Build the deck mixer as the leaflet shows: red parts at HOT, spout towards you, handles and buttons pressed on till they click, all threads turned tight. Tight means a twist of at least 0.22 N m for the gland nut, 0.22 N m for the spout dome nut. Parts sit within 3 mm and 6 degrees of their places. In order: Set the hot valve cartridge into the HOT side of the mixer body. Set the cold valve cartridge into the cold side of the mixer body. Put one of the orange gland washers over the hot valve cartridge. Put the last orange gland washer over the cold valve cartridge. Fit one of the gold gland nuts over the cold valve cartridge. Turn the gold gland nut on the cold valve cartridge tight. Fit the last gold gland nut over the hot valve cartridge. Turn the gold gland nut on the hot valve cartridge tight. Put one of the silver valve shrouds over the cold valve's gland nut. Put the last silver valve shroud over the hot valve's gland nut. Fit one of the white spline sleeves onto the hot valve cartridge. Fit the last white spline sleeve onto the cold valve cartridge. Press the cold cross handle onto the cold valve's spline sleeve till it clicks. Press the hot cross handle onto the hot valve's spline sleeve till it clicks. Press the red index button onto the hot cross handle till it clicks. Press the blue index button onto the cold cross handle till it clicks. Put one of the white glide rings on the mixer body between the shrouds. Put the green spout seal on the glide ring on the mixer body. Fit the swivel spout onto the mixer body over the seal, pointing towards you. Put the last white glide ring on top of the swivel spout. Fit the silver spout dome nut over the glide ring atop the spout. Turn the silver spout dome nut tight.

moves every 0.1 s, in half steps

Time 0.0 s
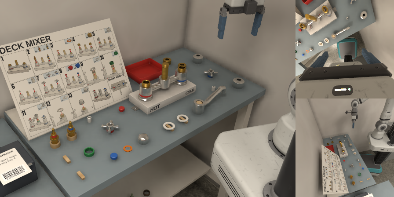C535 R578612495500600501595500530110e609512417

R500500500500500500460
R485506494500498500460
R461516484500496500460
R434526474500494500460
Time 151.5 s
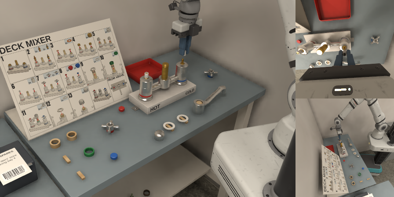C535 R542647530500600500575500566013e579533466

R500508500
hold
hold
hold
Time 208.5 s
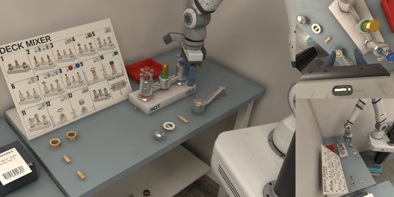C535 R546660500500600500481500598058e579526455

R551566461500420500500
R548560464500426500500
R542552471500438500500
R525530481500462500500
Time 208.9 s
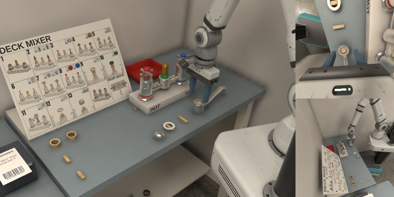C535 R555672493500600500436500577058e578529459

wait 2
R500498500500500500500
hold
R500500500
R500502500
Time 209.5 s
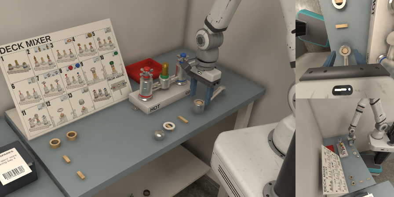C535 R555672492500600500434500575058e578529459

R500516502
R498532501
R498544500
R500546500
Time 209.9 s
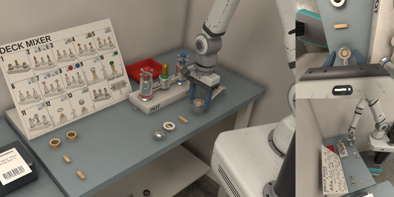C535 R555678493500600500434500575058e575533464

R502534499
R500520500
hold
R500502500
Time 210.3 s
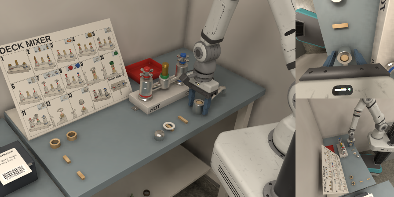C535 R555683493500600500434500575058e573537467

hold
hold
R500500500500500500476
hold
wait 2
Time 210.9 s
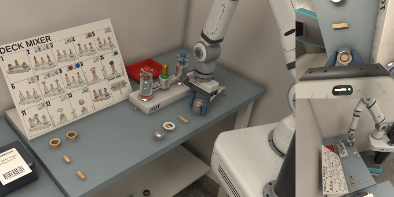C535 R555683493500600500434500575044e573537467

hold
hold
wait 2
R500480500502500500490
R500460500
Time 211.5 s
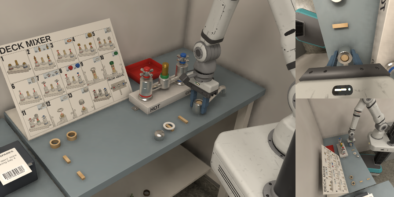C535 R555682493500600500434500575042e573536466

R498438500500502500500
R495428503500510498500
R483424512500534498500
R470428521500558498500
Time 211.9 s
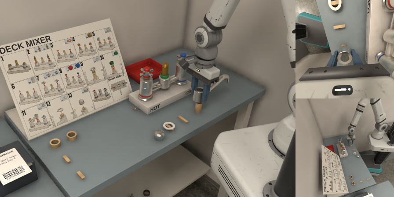C535 R554668494500600500443500582042e579528457

R459434531500570498500
R454440536501572496500
R452442538501574496500
R450444535500574498500
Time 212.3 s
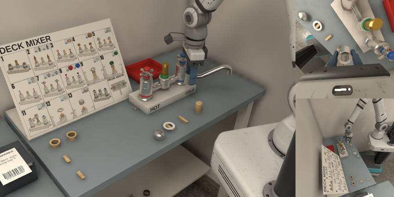C535 R546657500502600500485500599042e580525453

R450444535500574498500
R450444537500572498500
R447454539499572498500
R445468540499572498500
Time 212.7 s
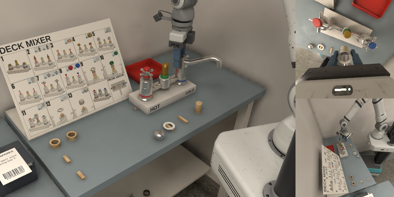C535 R535645507503600499537500593042e578527453

R445488540499566498500
R452504536499556498500
R472510522500534500500
R490510508500512500500
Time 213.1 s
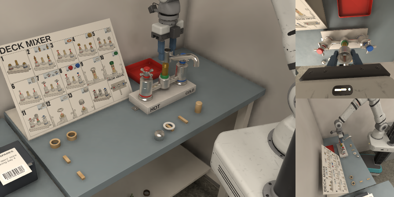C535 R525644515503600496574500567042e572532459

hold
hold
hold
R500506498
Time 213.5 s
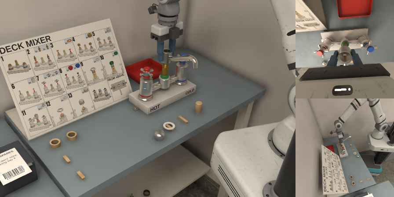C535 R524645516503600497575500566042e571532459

R500514498
R500516498
R500516500
R502528499
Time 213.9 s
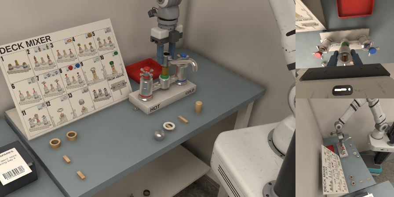C535 R524648515503600497575500566042e570533461

R500546498
R500556500
R500554500
R500536500
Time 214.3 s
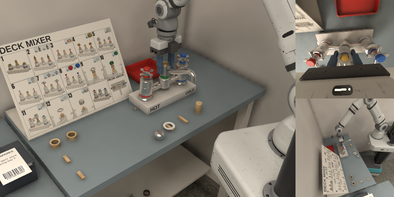C535 R524659515503600497575500566042e567538465

R500518500
hold
hold
R500502498500500500510
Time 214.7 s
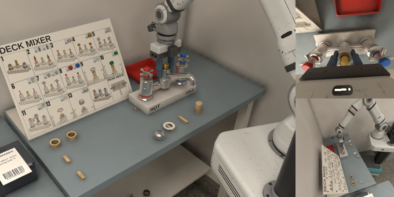C535 R524661515503600497575500566042e566539465

R500502498500500500508
hold
hold
hold
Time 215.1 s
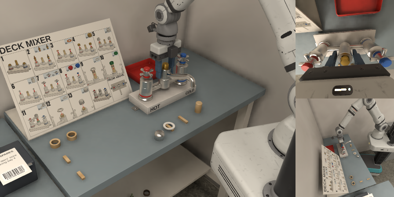C535 R524662515503600497575500566050e566539465

hold
R500474500500500500504
R500446500
R502422492500498500500
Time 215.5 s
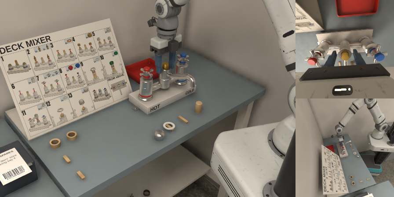C535 R524657515503600497575500566054e568537463

R503418480500494500500
R505440448500490500500
R506472415502488500500
R507508403502486500500
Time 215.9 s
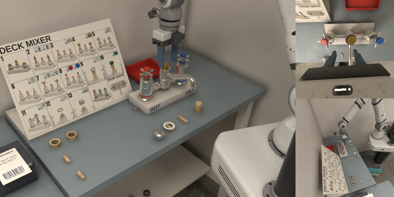C535 R525645502503600498570499571054e573528453

R506534407500486502500
R507558419500486502500
R506570427501486502500
R505576429501486502500
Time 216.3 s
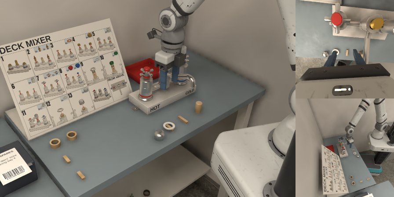C535 R526657486501600499562500578054e571527447

R505576429500486502500
R507576432500486500500
R506572435502488500500
R505562446501490502500
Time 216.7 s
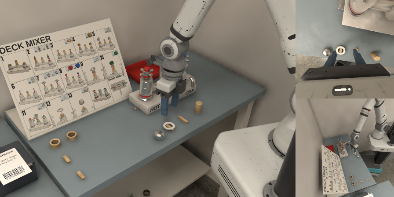C535 R527671473501600500555499583054e563531447

R504548458500492502500
R502526476
R500508490500498500500
hold
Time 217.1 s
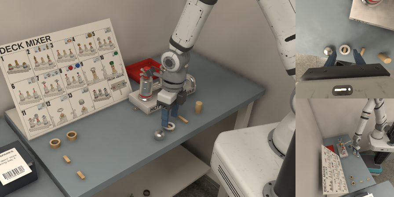C535 R528678467500600500552500586054e558534447

hold
R500514500
R500528498
R500532498
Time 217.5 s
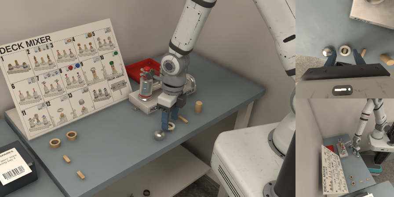C535 R528681467500600500552500586054e556535448

R500524500
R502512500
R500504500
R500500500
hold
R500500500500500500478
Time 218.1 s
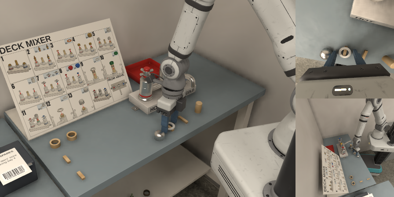C535 R528684467500600500552500586054e554538449

hold
hold
hold
hold
